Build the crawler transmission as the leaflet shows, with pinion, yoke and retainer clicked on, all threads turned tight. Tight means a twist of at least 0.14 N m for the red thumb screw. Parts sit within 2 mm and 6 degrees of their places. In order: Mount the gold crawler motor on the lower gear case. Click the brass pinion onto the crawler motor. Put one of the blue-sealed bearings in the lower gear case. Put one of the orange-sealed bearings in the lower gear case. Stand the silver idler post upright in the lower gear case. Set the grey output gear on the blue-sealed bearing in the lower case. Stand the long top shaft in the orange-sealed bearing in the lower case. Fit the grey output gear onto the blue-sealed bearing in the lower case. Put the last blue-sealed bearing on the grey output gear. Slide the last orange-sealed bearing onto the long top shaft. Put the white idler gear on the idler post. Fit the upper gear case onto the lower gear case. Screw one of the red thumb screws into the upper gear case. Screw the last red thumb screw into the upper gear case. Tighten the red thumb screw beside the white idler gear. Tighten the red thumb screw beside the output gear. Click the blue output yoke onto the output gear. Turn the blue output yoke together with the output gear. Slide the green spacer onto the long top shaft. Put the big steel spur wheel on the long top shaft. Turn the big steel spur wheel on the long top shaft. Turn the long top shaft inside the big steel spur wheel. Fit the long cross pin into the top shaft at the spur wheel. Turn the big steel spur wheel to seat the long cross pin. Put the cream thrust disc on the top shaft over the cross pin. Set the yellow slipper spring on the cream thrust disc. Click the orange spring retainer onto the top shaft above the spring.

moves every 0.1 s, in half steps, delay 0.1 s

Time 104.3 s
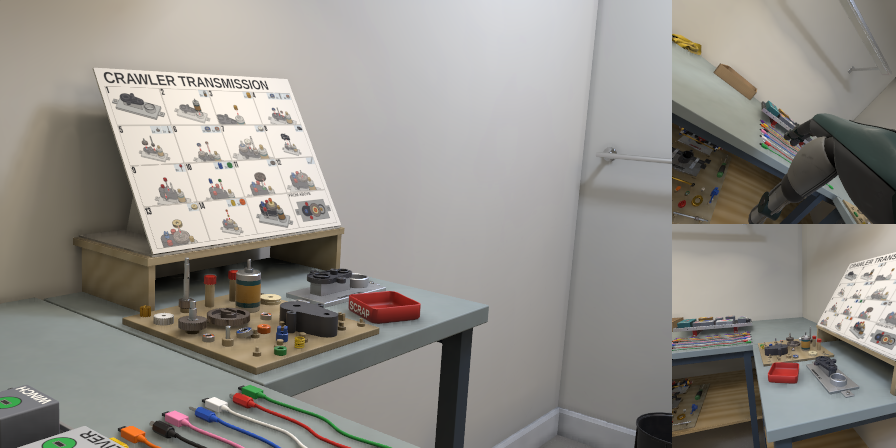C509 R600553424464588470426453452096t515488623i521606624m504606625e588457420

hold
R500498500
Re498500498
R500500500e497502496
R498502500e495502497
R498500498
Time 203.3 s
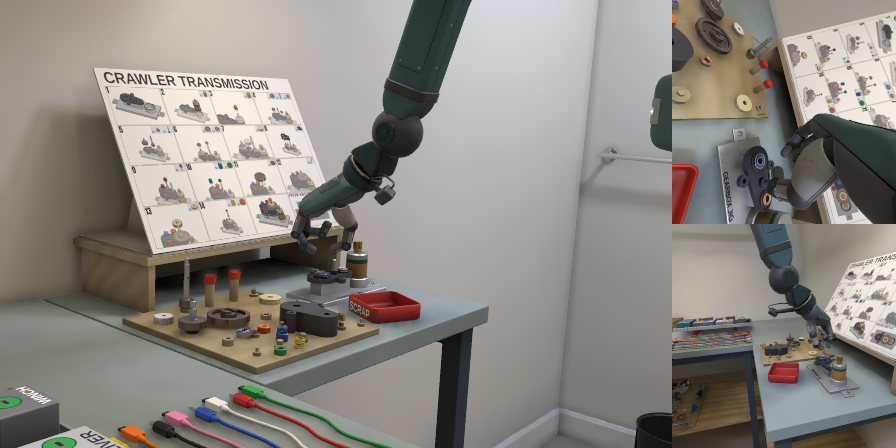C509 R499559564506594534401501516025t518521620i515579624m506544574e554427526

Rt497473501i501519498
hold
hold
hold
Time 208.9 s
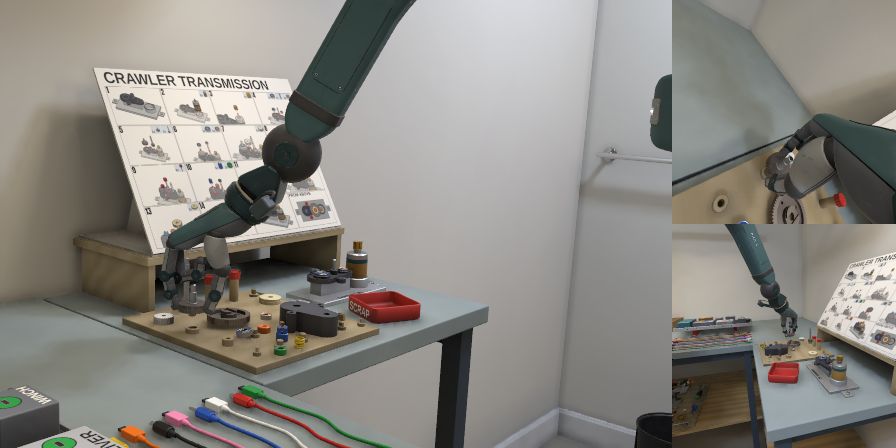C509 R458565502496600497402497519017t515525624i515569625m506544565e537440495

R506494508500502500500t501517495i502484495m500501498
R514482522500504500500t502518495i503483495
R526468540500508500500m500501499
R537458557500512500500
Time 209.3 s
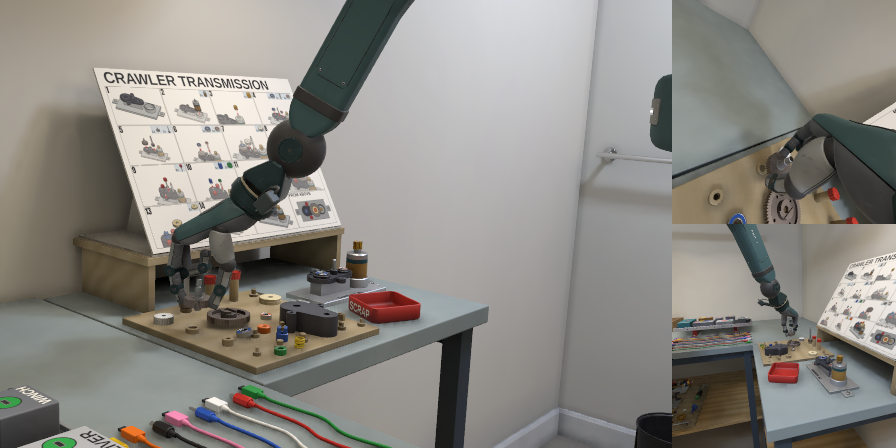C509 R461562506496600497403497522017t515525624i515569625m506545563e539436497

R548458572500514500500t501518495
R555466582500516500500
R559474589500518500500
R561484592500520500500
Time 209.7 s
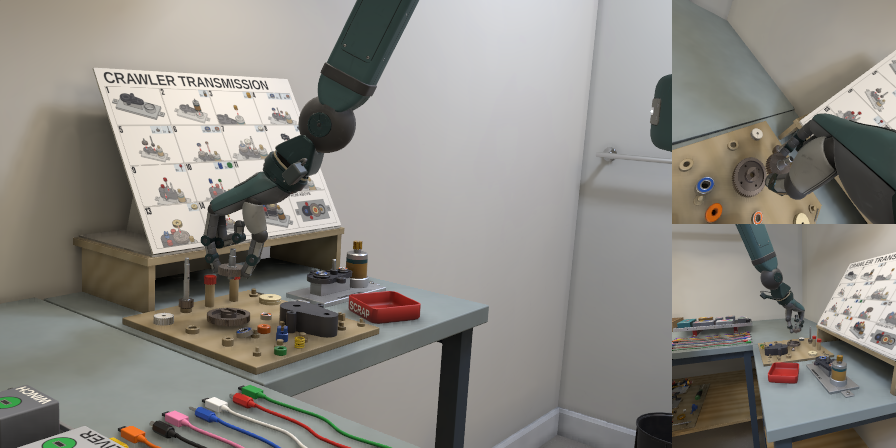C509 R471554522495600497406496533017t515525624i516569625m506545562e544426505

R561492592500520500500
R561498592499520498500
R561502592500520500500
R561510592502520499500
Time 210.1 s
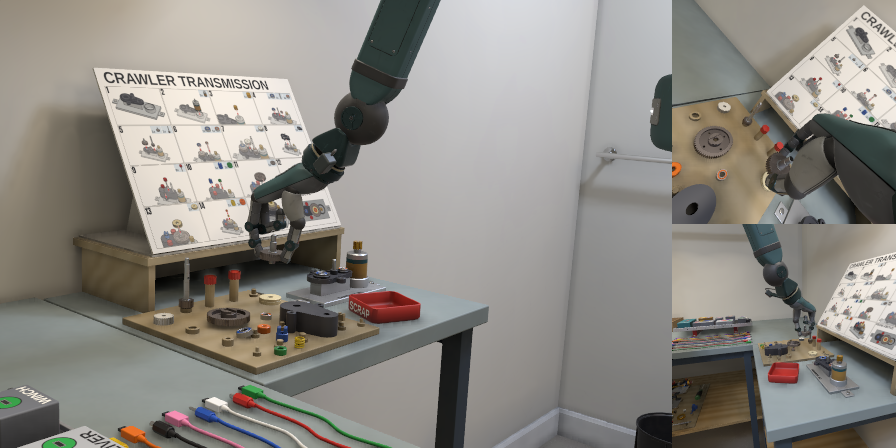C509 R484554540495600498412496547017t515525624i516569625m506545562e549423515

R559516589502520499500
R556522583499518498500
R546522568500516500500
R536520554500512500500
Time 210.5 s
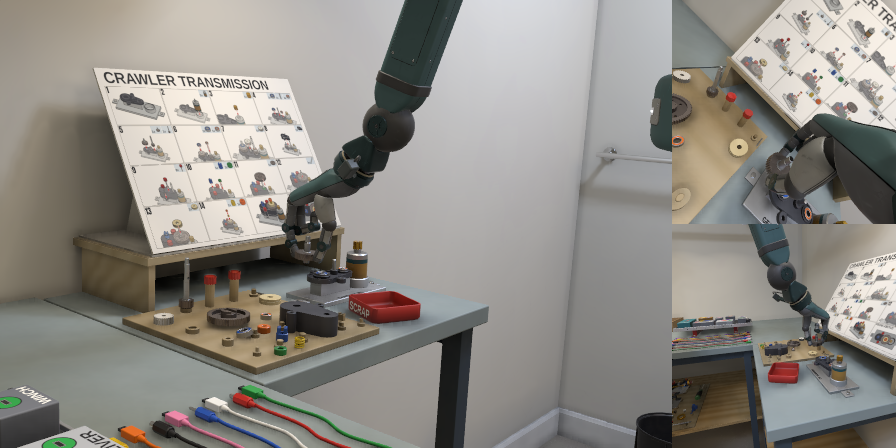C509 R495558556495600498418497558017t515525624i516569625m506545562e553426524

R524514537502508499500
R517508523
R509504513500502500500
R506502506500502500500
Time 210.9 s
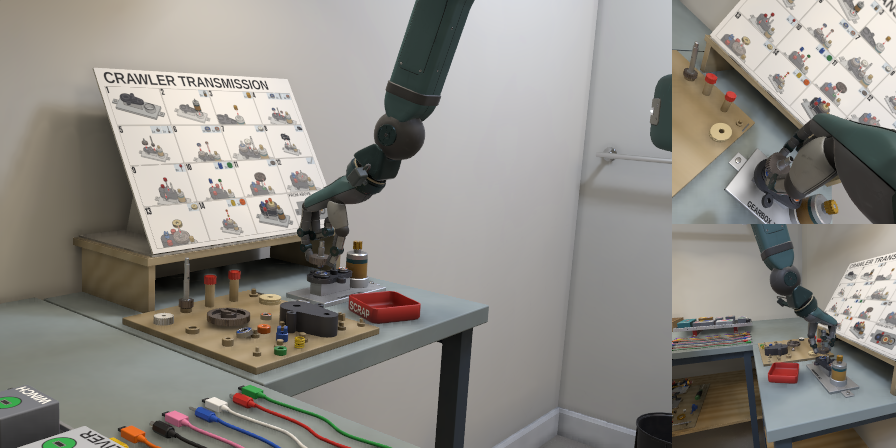C509 R498560561495600499421497561017t515525624i516569625m506545562e555428528

hold
hold
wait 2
R500506500
R500512500
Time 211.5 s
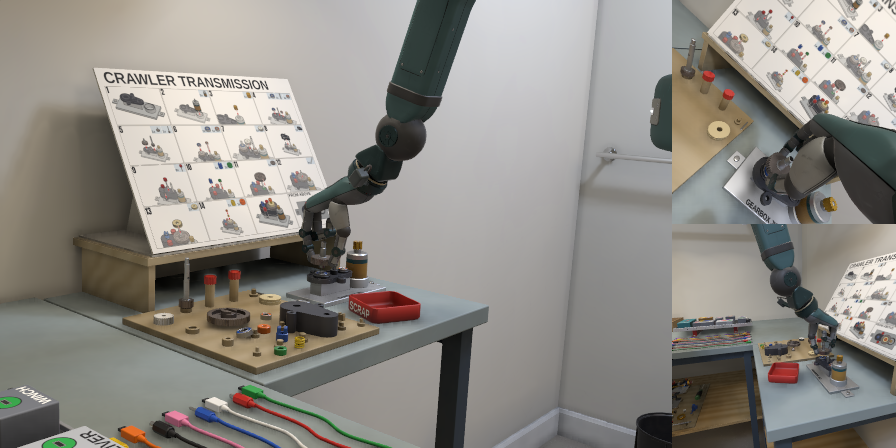C509 R499560562495600499421497561017t515525624i516569625m506545562e555428528

R499514498
R500510500
R500504500
hold
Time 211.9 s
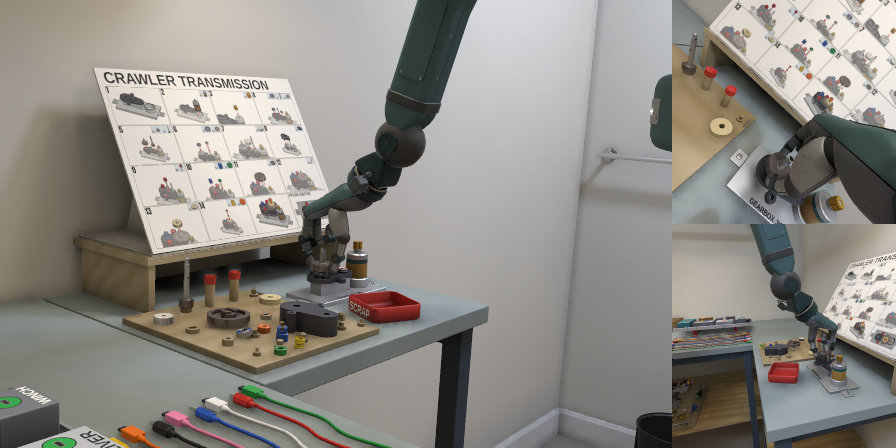C509 R499563562495600499421497561017t515525624i516569625m506545562e554430528

hold
R500504500
R500506500
hold
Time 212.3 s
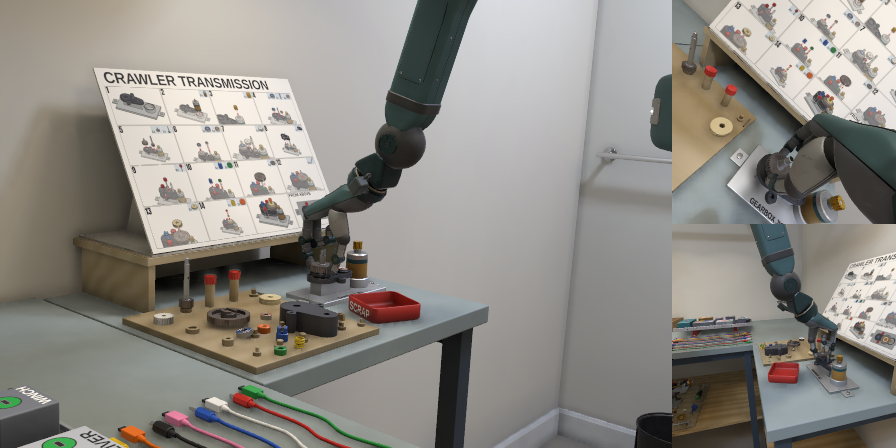C509 R499564562495600499421497561017t515525624i516569625m506545562e554431528

hold
R500500500
hold
Rt502514497i501488497
Rt501505499i501496499
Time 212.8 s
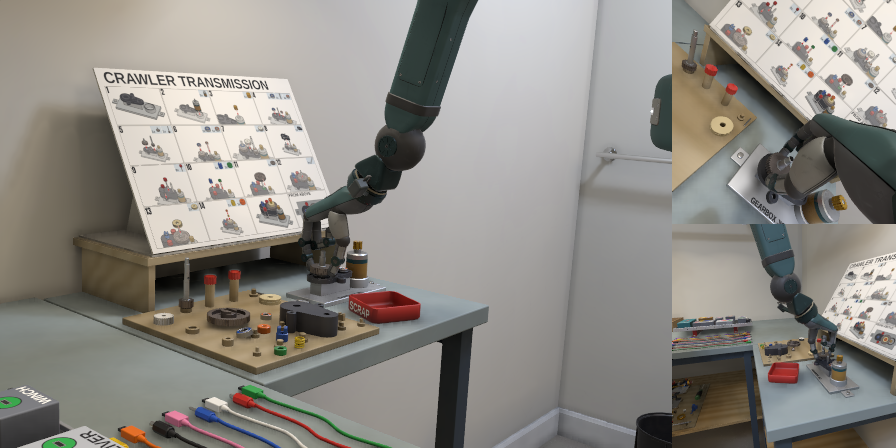C509 R499564562495600499421497561017t515525624i516569625m506545562e554431528

Rt500499500i500501500
Rt500497500i500503500
Rt500496500i500503500
hold
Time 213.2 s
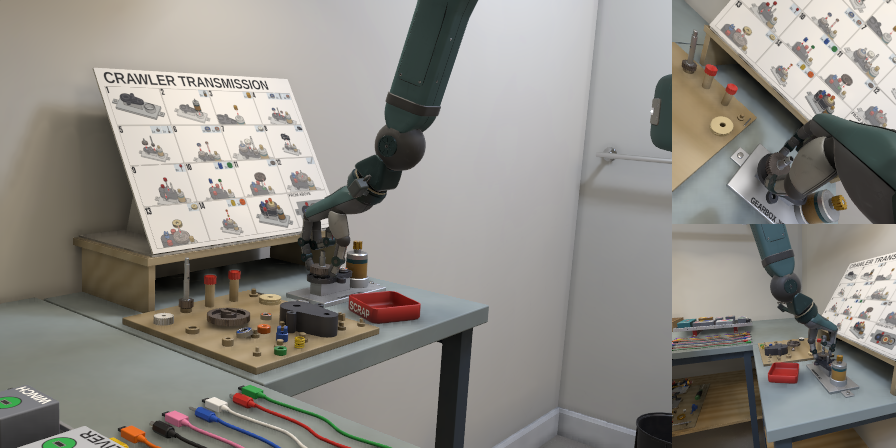C509 R499564562495600499421497561021t515523624i515572625m506545562e554431529

Rt500497500m500499502
Rm500499506
R500498500i500501500m500498507
R500490500m500499507
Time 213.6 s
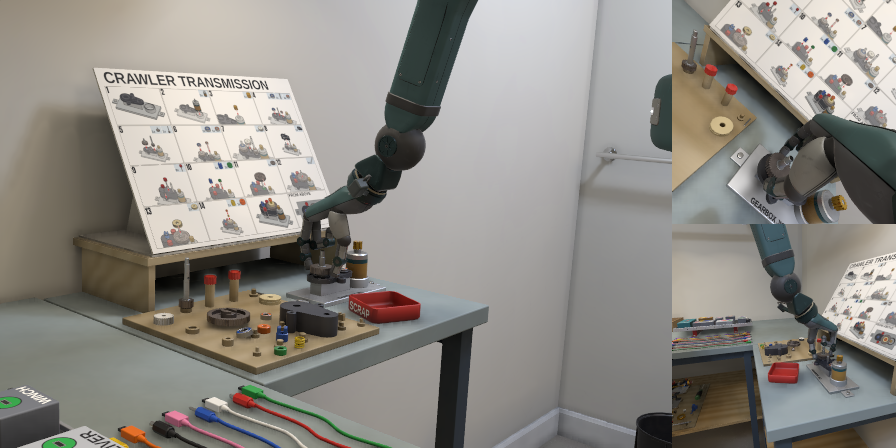C509 R499564562495600499421497561024t515520624i516573625m506544566e554431528

R500478500m500500506
R500466500
R500460500
R500464500m500500501
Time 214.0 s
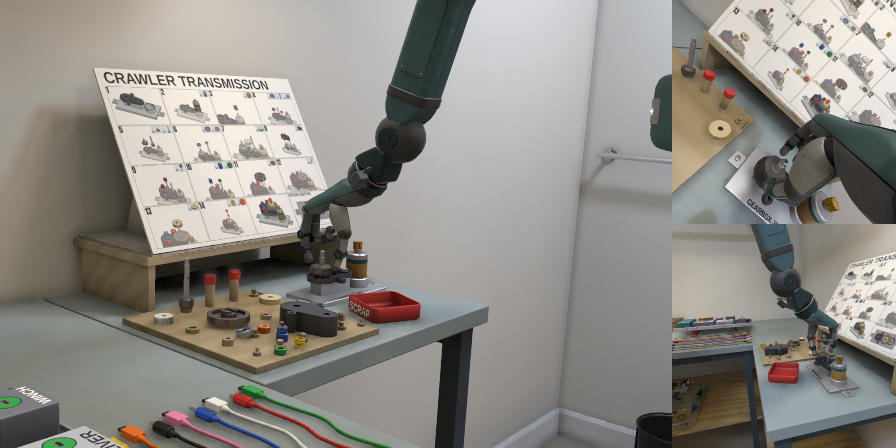C509 R498559562495600499421496561024t515519624i516574625m506543573e555426527

R500472500
R500484500
hold
hold
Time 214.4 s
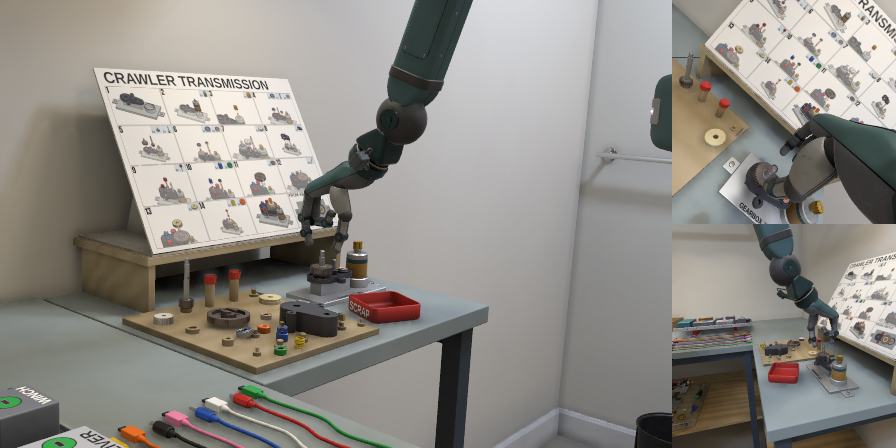C509 R499554562495600499421496561024t515519624i516574625m506543574e557422526

hold
Rt500499501i499502501
Rt500492502i499510502
Rt500482501i499520501
Rt500474499i500526498
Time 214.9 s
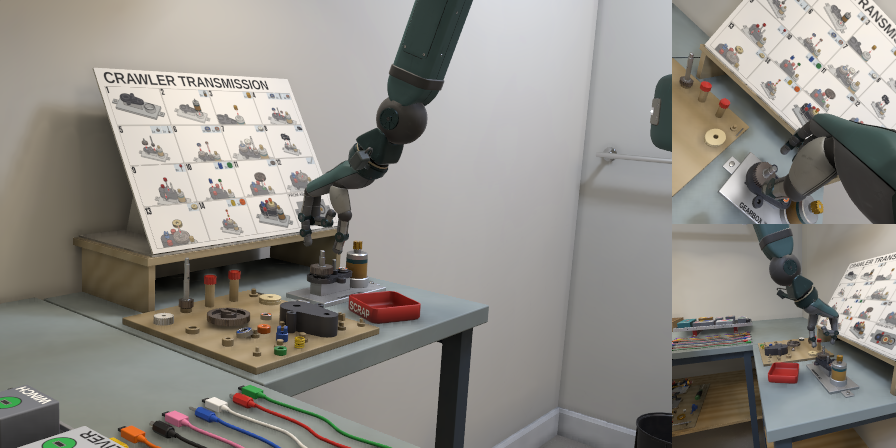C509 R499554562495600499421497561038t515511626i514585627m506543574e556422527

Rt500476497i501521497
hold
hold
hold
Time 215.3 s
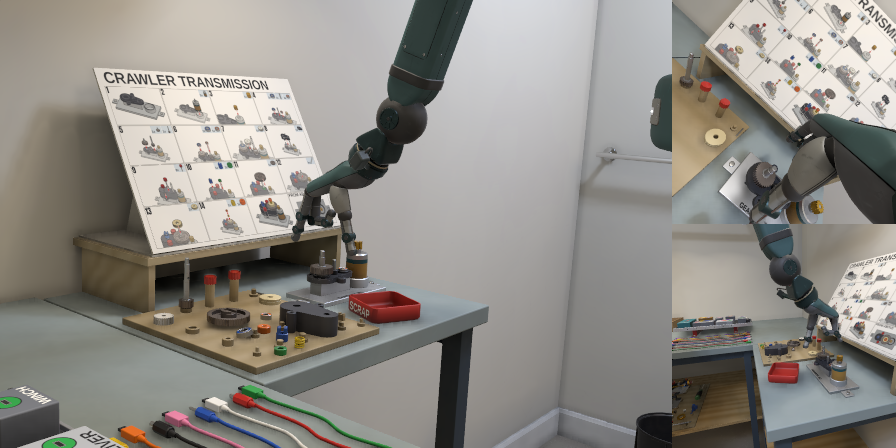C509 R499554562495600499421497561071t515488623i515605624m506543574e556422527

hold
R484494488502494499500t501511501i500488501
R467490477502490499500
R454488466502486499500t500513500i500488499
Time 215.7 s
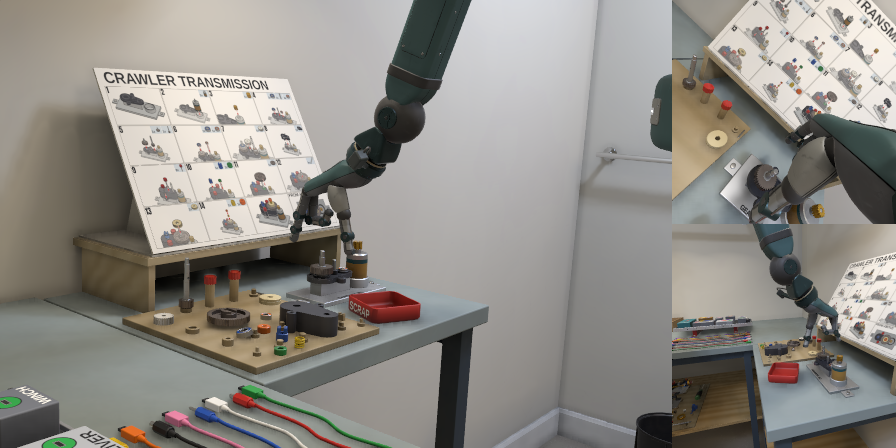C509 R496553560495600500419497558058t516496624i515594626m506543574e556422525

R448488462504484498500t500510496i500488489
R446488459504482498500t499512490i500486483
R446490459504484498500t501513484i501489485
R445494457504484498500t500510486i501491492
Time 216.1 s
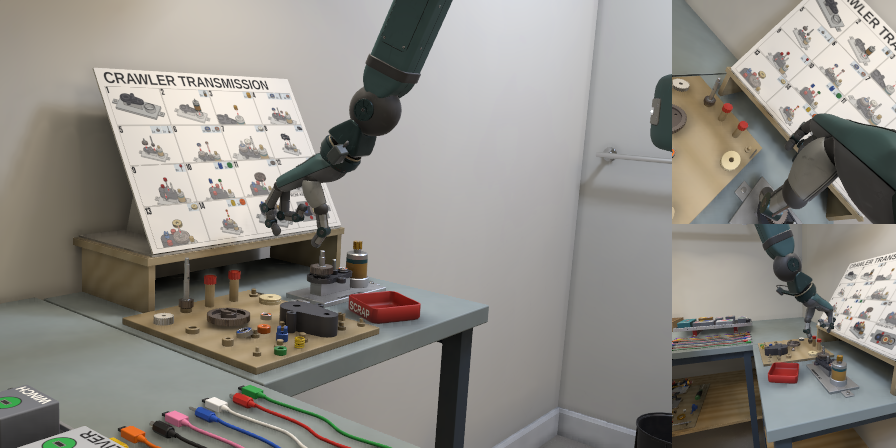C509 R485551552497600501413497548034t516512615i516578610m506543574e552423520

R445494457504484498500t501511491i501490498
R445496457504484498500t501510497i502488500
R445498457504484500500t501512499i501488500
R445500457504484500500i501495500
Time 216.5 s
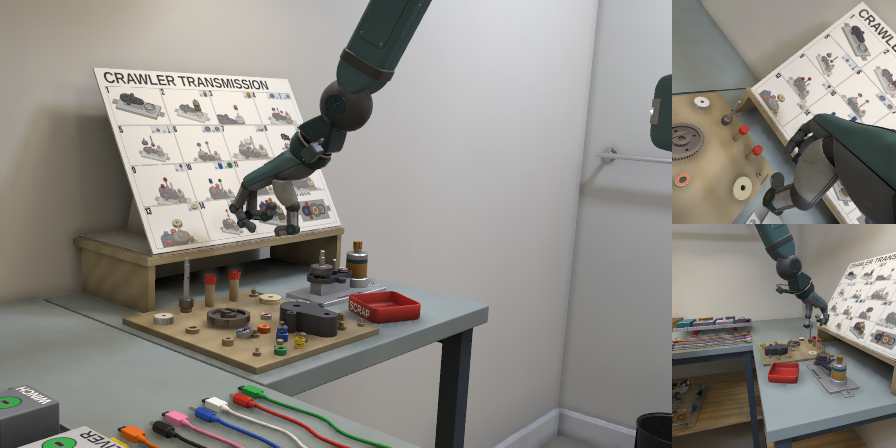C509 R474550544498600504407496538014t517524607i518565608m506543574e548425514

R448500458502486499500t501506500i501496500
R446500459502486499500t500506500i500498500
R446502459504486500500t499496500i500496499
R445504457504486500500t500499500i500499500
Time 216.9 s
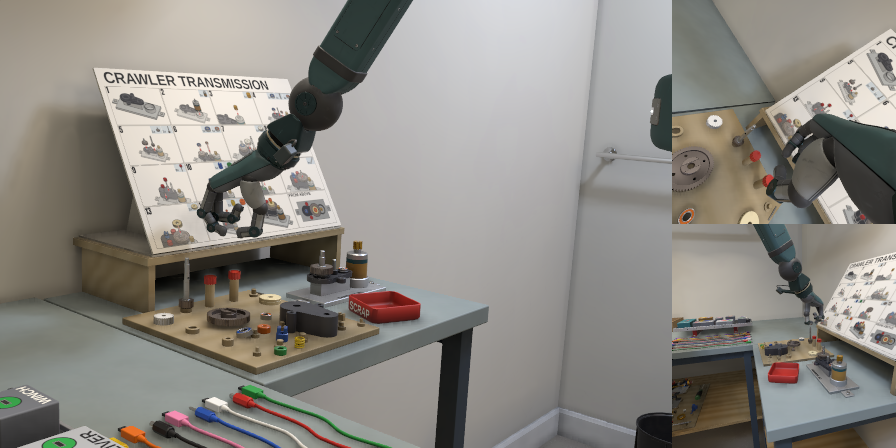C509 R463550536498600506404497528006t517531607i518561608m506543574e544430510

R448504458504486500500t500499499i500499499
R454506461503488501500t501505498i501496498m500500499
R462506468503490501500t501504500i500501500m500500501
R473504478502492499500t500502499i500498499m500501500
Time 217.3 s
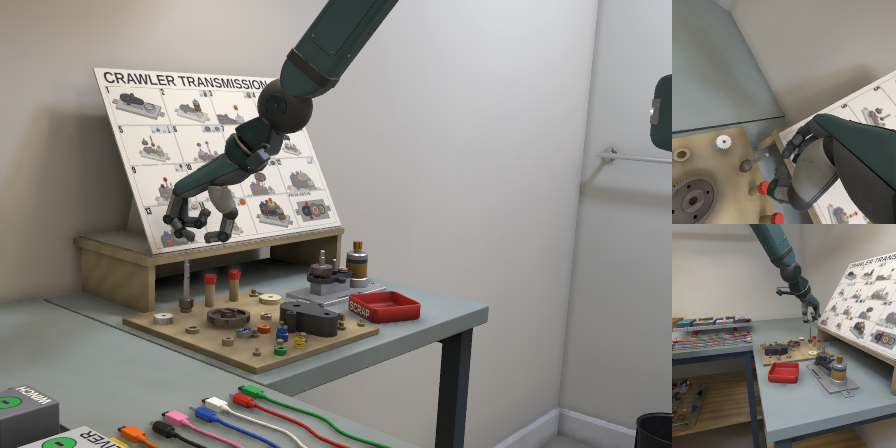C509 R453551528498600508402496519003t518532606i519558607m506543573e541435505

R483502486t500501501i499503501m500500501
R492500493
hold
hold
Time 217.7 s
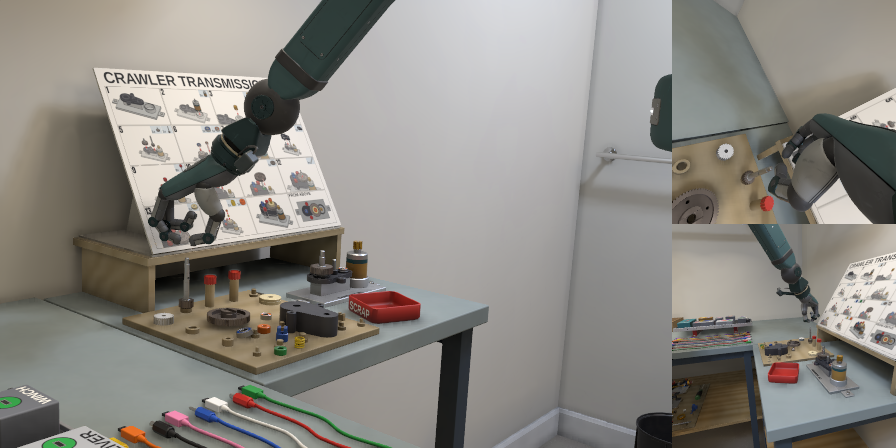C509 R450552526498600508401497517003t518534607i518561608m506543574e540437504

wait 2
R500514500
R500528500
R500532500
R500522500
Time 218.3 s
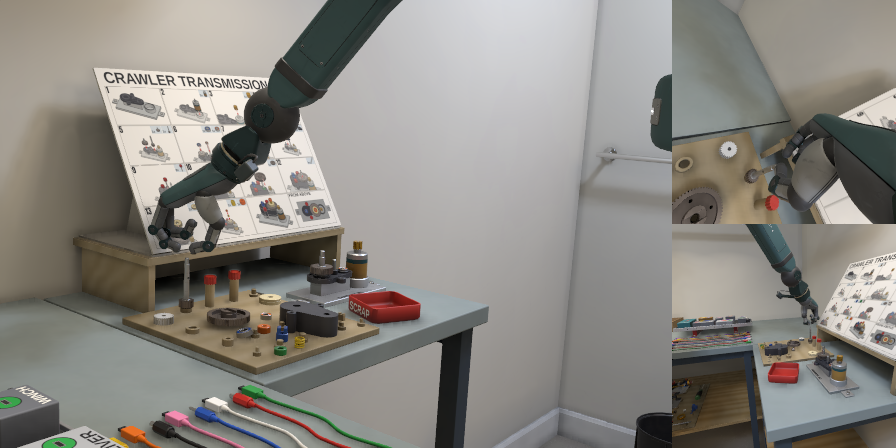C509 R450556526498600508401497517003t518534607i518561608m506543574e539441505

R501512502
hold
hold
hold
Rt500505500i500495500
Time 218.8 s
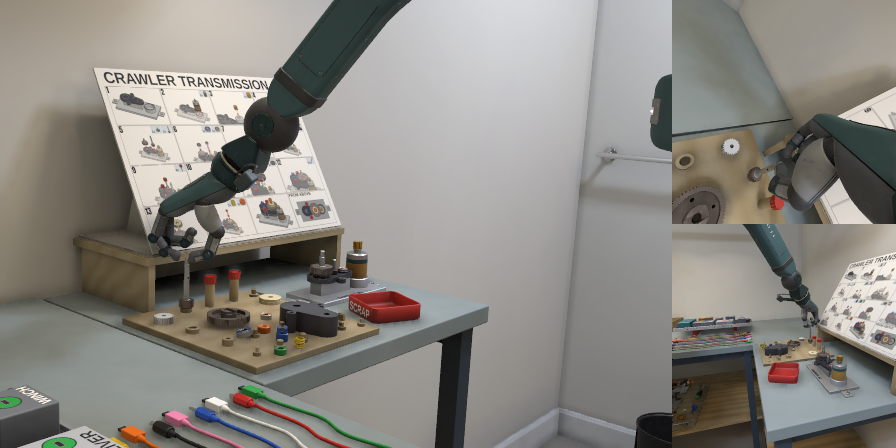C509 R450558527498600508402497517003t518534607i518561608m506543574e539442505

hold
Ri501495500
Ri501495500
Ri501495500
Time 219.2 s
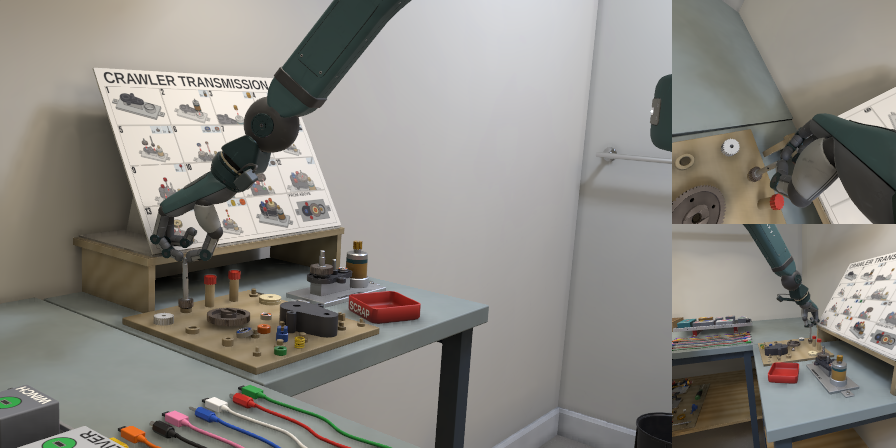C509 R450557527498600508402497517000t518538607i519556608m506543574e539442505

Rt500497499i500499499
Rt500500498i500498498m500500498
Rt501502498m500500497
R500494500t500503499i500497499m500500497
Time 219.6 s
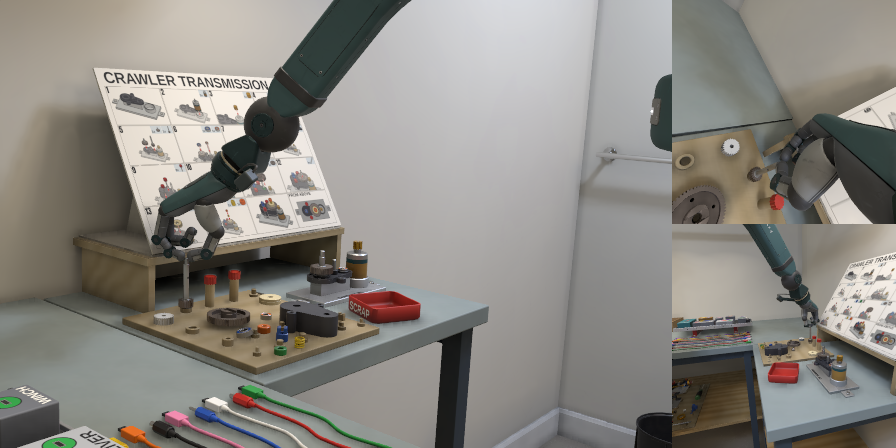C509 R450557527498600508402497517000t518537605i519554607m507543573e539442505

R500482500m500500497
R500474500t500503499m500500497
R500472500t501504498i501496498m500500497
R500478500t500503499i500497499m500500497
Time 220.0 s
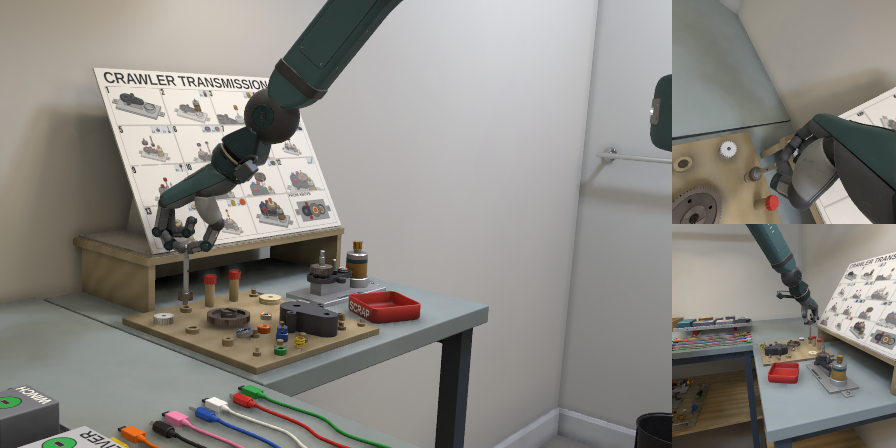C509 R450553526498600508402497517000t518537606i519553608m507543569e540438505

Rm500500497
Rm500501498
hold
hold
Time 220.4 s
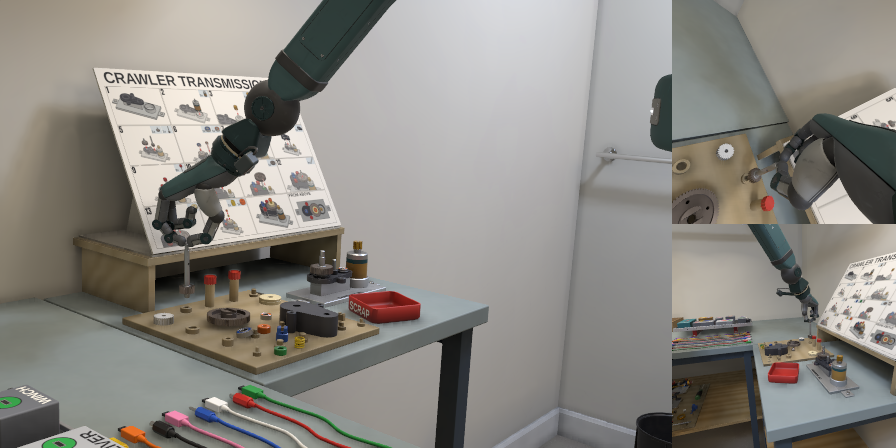C509 R450552526498600508402497517000t517537606i519553608m507544566e540437504

R504478503
R507456505
R517440516501502502500t501504498i501496498
R531444524500506500500i501497498
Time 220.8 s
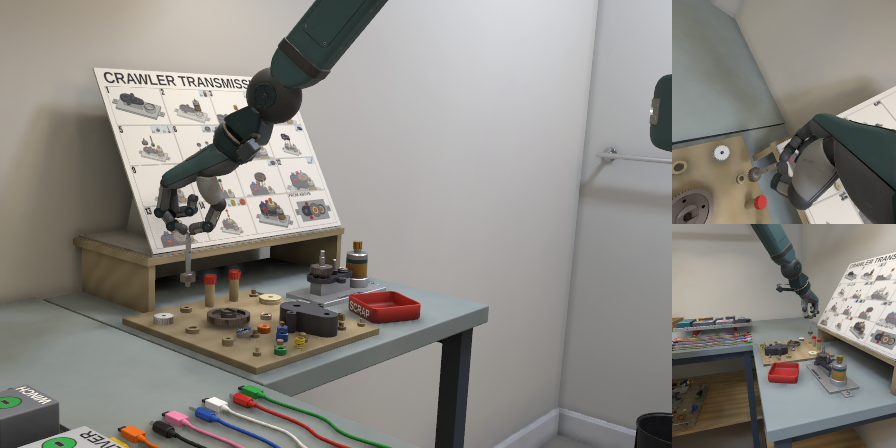C509 R452545528498600509402496518000t517537606i519553608m507544566e542431505

R540454533500508500500i501496497
R547468541500510500500t501505498m500500499
R552480547500510500500i501495497m500500498
R553488549499510498500t501506497i501494497m500500497
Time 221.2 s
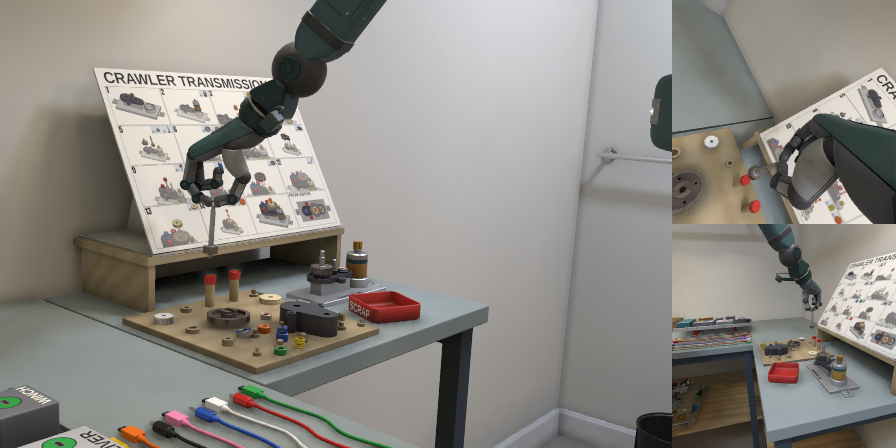C509 R461537535498600509403496524000t518537607i519553608m507544565e548421508

R553492549499510498500i501495497m500501498
R555498548499512498500t500503498i500497498
R556498549500512500500m500500501
R557500551500512500500m500499502
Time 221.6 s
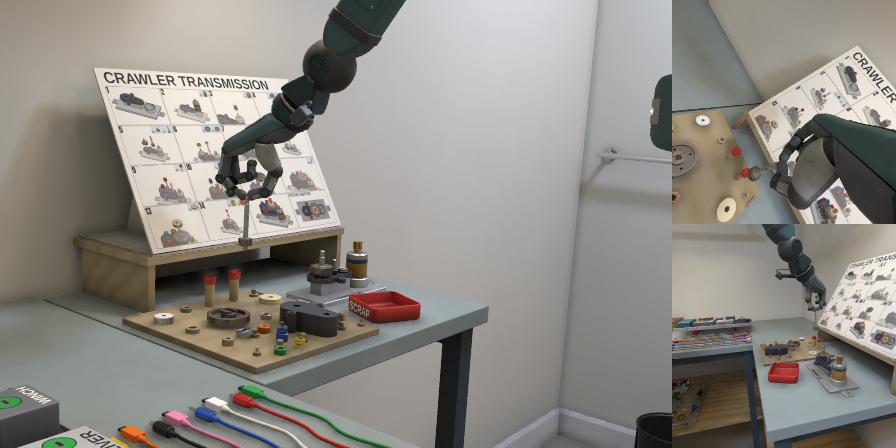C509 R473537545499600508405496532000t518537606i519553608m507545563e552416512

R556498549500512500500
R556500549500512500500
R556500549502512499500
R556500549501512497500
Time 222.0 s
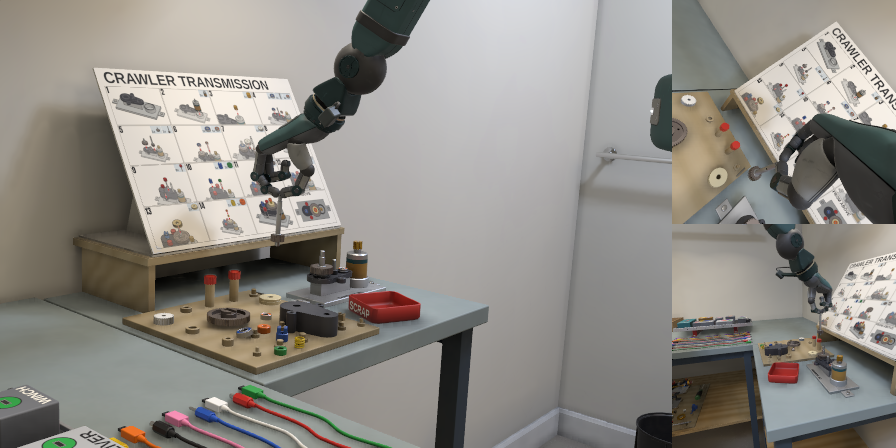C509 R484537554499600509408496540000t518537606i519553608m507544565e557413517

R556500549500512500500
R556500549500514500500
R558502548500514500500
R556506549500514500500
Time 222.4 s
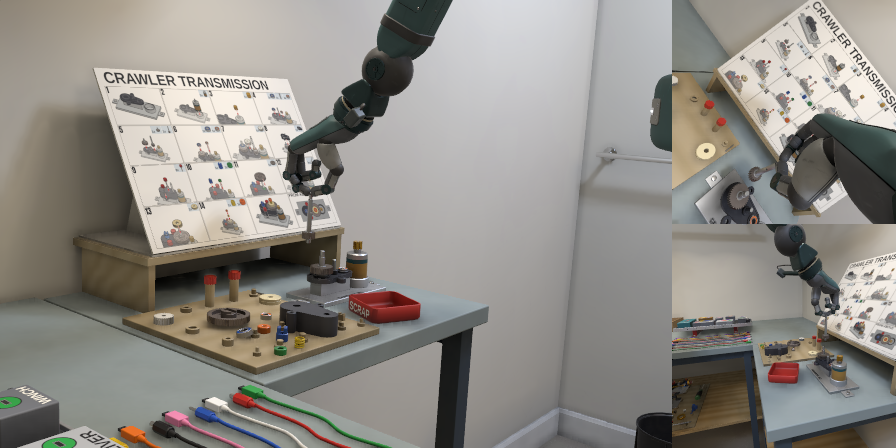C509 R496537564500600509413496548000t518537606i519553608m507544565e562411522

R553516549500512500500
R550526543499512498500
R538538532499508498500
R525542521500506500500
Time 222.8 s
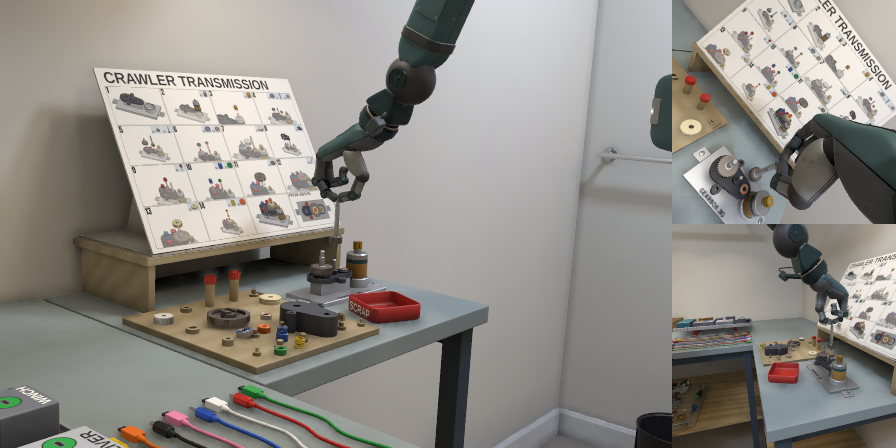C509 R505542572502600508417497555000t518537606i519553608m507544565e564413528

R511534512
R506522506
hold
hold
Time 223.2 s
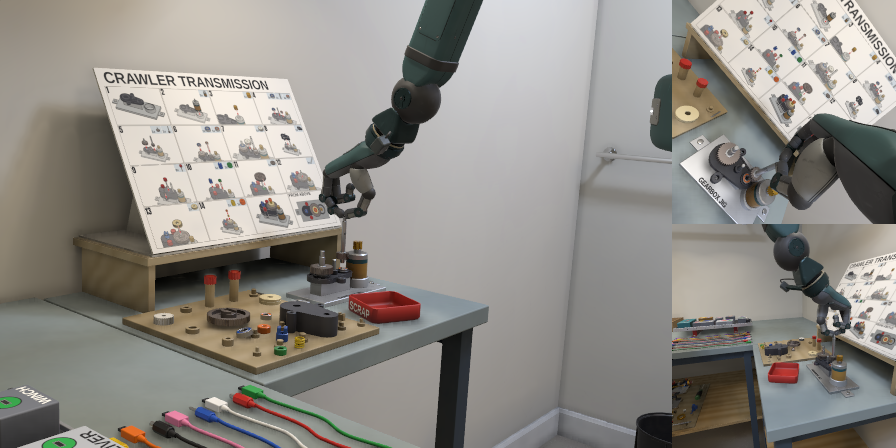C509 R507547574502600508418497557000t518537606i519553608m507544565e563417530

hold
R500500500
hold
hold
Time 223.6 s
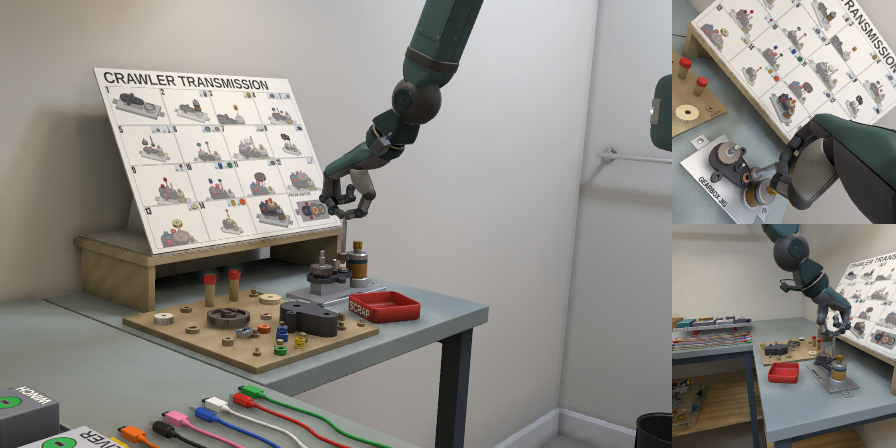C509 R507547574502600508418497557000t518537606i519553608m507544565e563417530

hold
R501506497
R501512497
R501514497
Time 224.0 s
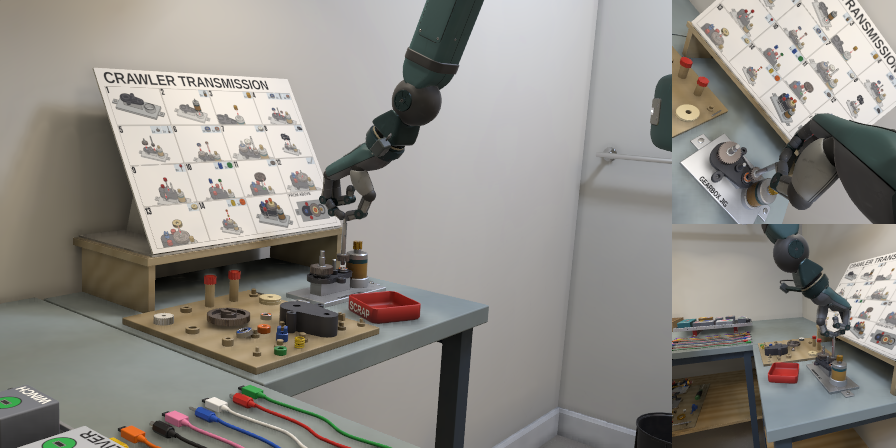C509 R507548573502600508418497556000t518537606i519553608m507544565e562418530

R500512500
hold
Rt500504499i501496498
Ri501495498
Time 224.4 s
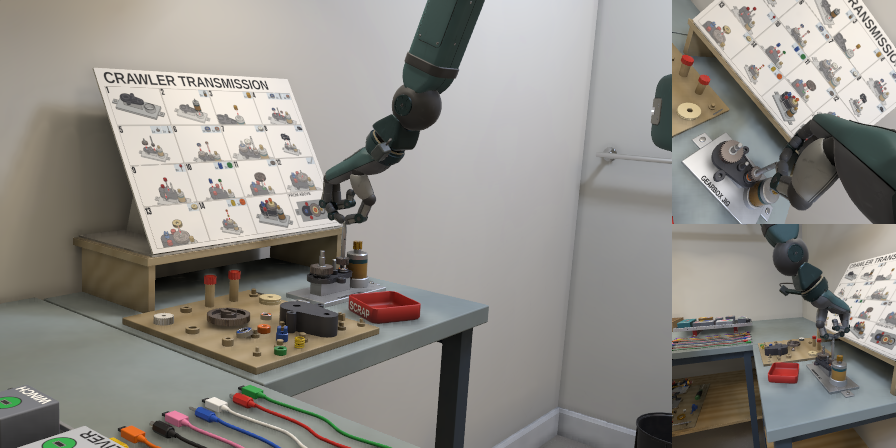C509 R507549573501600508418496556000t518537606i519553607m507544565e562419531

Rt500505498i501495497m500501499
Rt500506498i501494497m500501498
R500500500t500507497i501493496
R500496500
R500494500
R502492499t501505498i501495497
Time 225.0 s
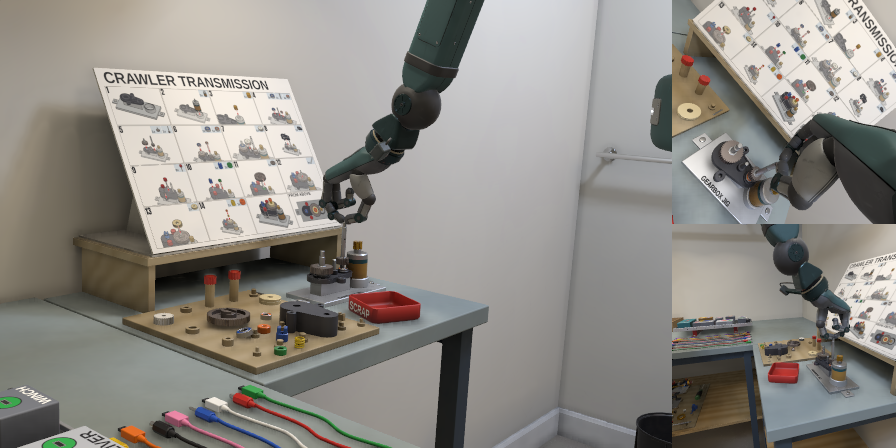C509 R507549573502600508418497556000t517537606i519553608m507545563e562418530

Rt501503499i501497498
Rm500500501
Rm500499502
hold
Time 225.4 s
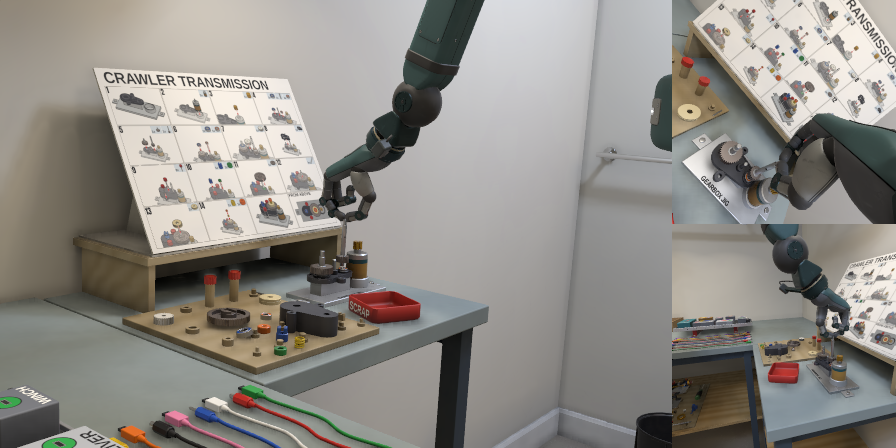C509 R507548573501600508418497556000t517537607i519552608m507545564e563418530

hold
R501504502
R502508504
R502510504
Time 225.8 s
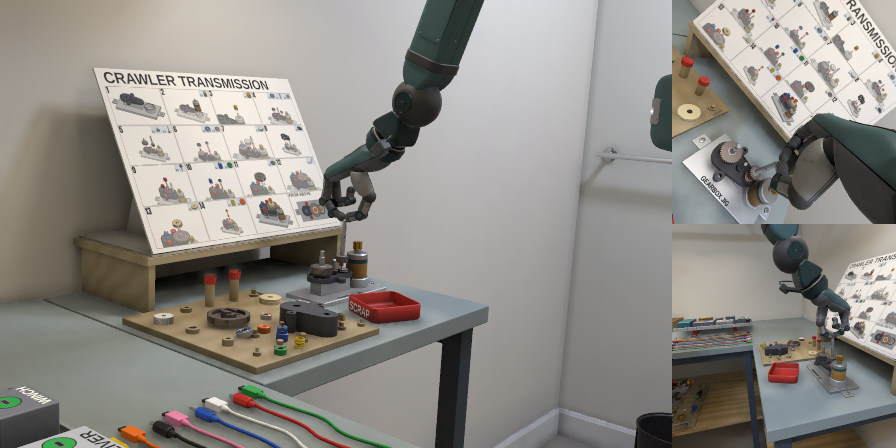C509 R507549573502600508418497556000t517537607i519552608m507544565e562418531

R503508501
R502506499500500500500t500504498i500496498
hold
R500506500t501505498i501495498m500501499
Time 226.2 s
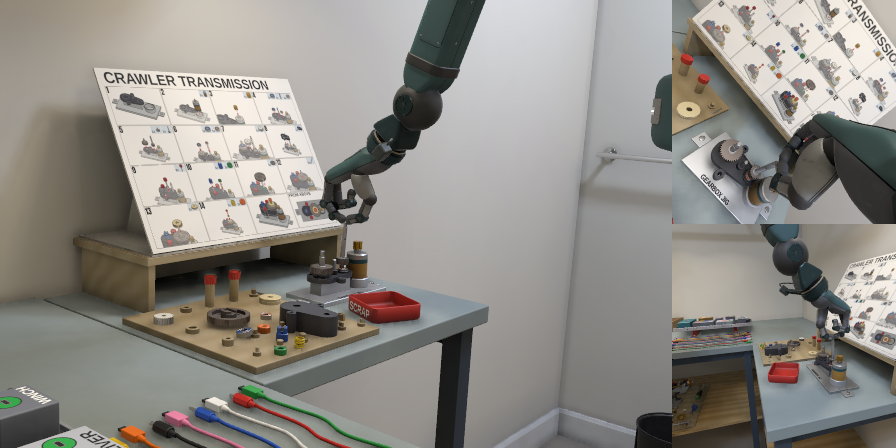C509 R507549574501600509418496557000t517537606i519552607m507544565e562419531

Rt501506497i501494497m500501498
Rt501507497
R500500500
R500496500
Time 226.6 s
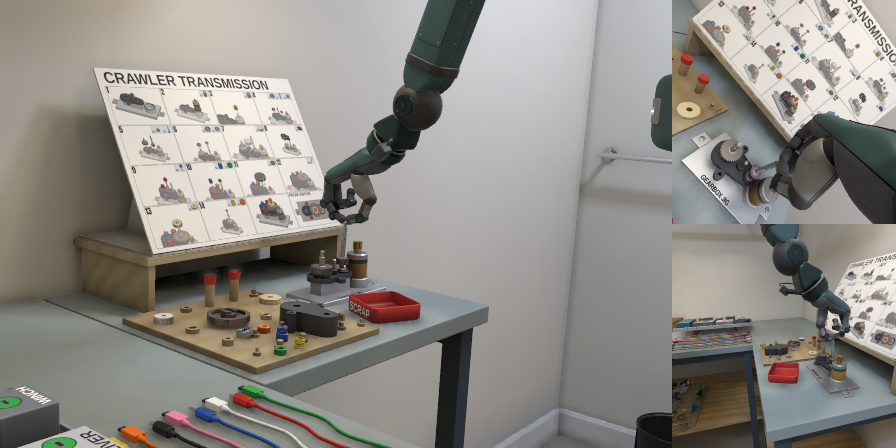C509 R507549573501600508418496557000t517537606i519552607m507545563e562418531

R500494500
R500492500t501505497i501495497
Rt501503498i501497498
Rm500500501
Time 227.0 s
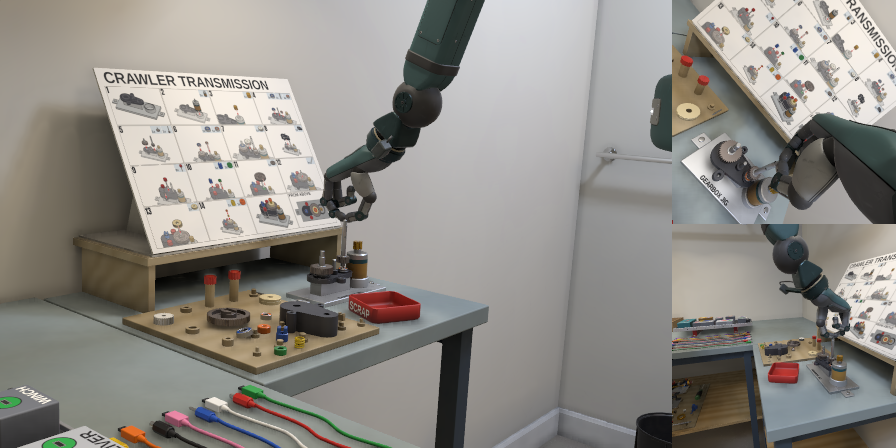C509 R507548573501600509418496557000t517537607i519552608m507545563e563418530

Rm500499502
hold
hold
R504502503
R505508504
